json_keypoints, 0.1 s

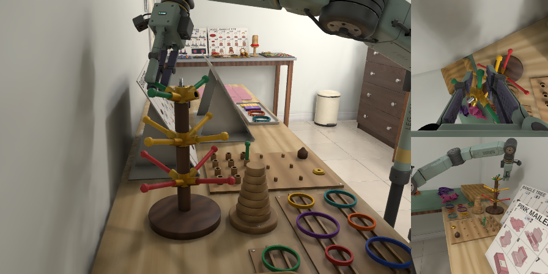R 785 -365 286, 51 32 -80, -65 -46 -60, 28. Base. Camera 1105 224 399, -57 -75 -34, -80 60 0
{"arm": {"points": [723.6, -403.4, 381.5, 800.5, -353.7, 300.2, 769.1, -375.7, 271.3]}, "base": [0.0, 0.0, 0.000]}

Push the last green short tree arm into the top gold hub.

{"arm": {"points": [715.8, -407.9, 390.9, 792.6, -358.2, 309.7, 761.3, -380.2, 280.8]}}
